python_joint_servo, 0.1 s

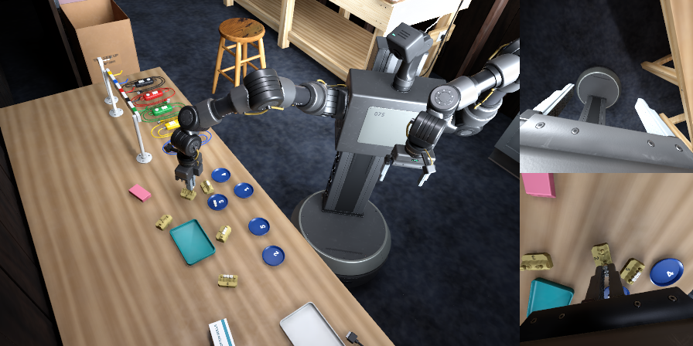R joints 129 28 117 88 43 35 70, 388 -687 58, 0 -1 -100, -98 21 0, 9. L joints 155 -3 -123 109 -31 50 -150, 387 -5 228, 0 0 -100, 0 -100 0, 110. Torso joints 574. Camera 1206 -396 1046, -68 -4 -73, -13 99 6
right.servo_j([2.250, 0.486, 2.048, 1.529, 0.747, 0.615, 1.215])
right.gripper.move(0.009)
left.servo_j([2.700, -0.055, -2.151, 1.903, -0.537, 0.869, -2.615])
left.gripper.move(0.110)
torso.move(0.574)

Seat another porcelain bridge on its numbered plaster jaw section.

right.servo_j([2.249, 0.491, 2.048, 1.523, 0.748, 0.617, 1.213])
right.gripper.move(0.006)
